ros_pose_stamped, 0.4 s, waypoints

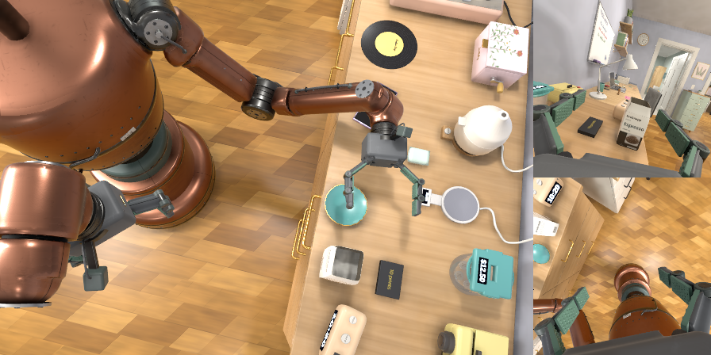R 510 6 367, 0 0 -100, 0 -100 0, 138. L 710 470 173, 79 -61 5, -61 -79 1, 138. Camera 704 159 1022, -23 15 -96, 53 85 0
right_pose: {position: {x: 0.5102, y: 0.0059, z: 0.3668}, orientation: {x: -1.000, y: 0.000, z: 0.000, w: 0.001}}
right_gripper: {position: 0.1380}
left_pose: {position: {x: 0.7098, y: 0.4701, z: 0.1727}, orientation: {x: 0.654, y: -0.219, z: 0.683, w: 0.240}}
left_gripper: {position: 0.1380}

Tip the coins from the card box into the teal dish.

right_pose: {position: {x: 0.5102, y: 0.0057, z: 0.3668}, orientation: {x: -1.000, y: 0.000, z: 0.000, w: 0.001}}
left_pose: {position: {x: 0.7152, y: 0.3878, z: 0.1062}, orientation: {x: 0.731, y: -0.304, z: 0.564, w: 0.232}}
